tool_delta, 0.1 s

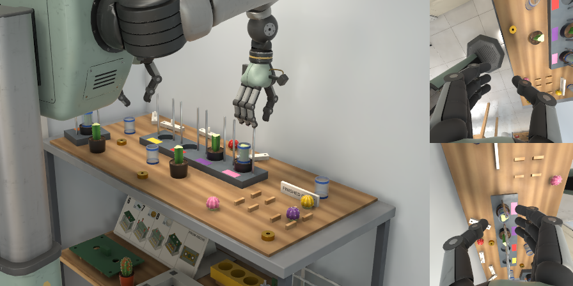R 114 553 1614, -3 100 -6, -73 -7 -68, 48, tips 0 -33 145, 23 33 147, 0 33 146, -23 33 147. L -189 469 1522, -3 100 -1, 93 3 35, 38, tips 0 29 145, 23 -27 146, 0 -27 146, -23 -27 146. Base. Camera 1578, 0 36 93, 100 -1 0

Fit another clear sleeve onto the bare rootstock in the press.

R557485500501499500501t500500500i500500500m500500500r500500500 L500501500500500500501t500500500i500500500m500500500r500500500 B500500500
